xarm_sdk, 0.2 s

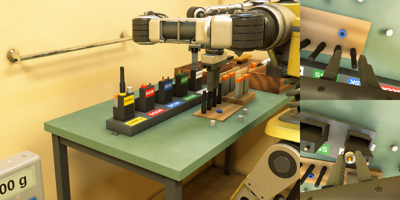R 446 -124 934, 0 0 -100, 53 -85 0, 21. L 275 1 909, 0 0 -100, -12 99 0, 33. Base. Camera -425 1123 1276, 63 -71 -31, -75 -67 0
right.set_servo_cartesian([446.2, -123.7, 934.0, -179.9, 0.0, 31.8])
right.set_gripper_position(160)
left.set_servo_cartesian([275.4, 1.3, 908.7, 179.9, 0.0, -173.3])
left.set_gripper_position(251)
base.move(0.0, 0.0, 0.0)

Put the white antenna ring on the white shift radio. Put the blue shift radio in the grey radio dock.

right.set_servo_cartesian([445.9, -123.7, 932.1, -179.8, 0.1, 31.8])
right.set_gripper_position(4)
left.set_servo_cartesian([262.9, -21.2, 872.5, 180.0, 0.0, -172.5])
base.move(0.0, 0.1, 0.0)
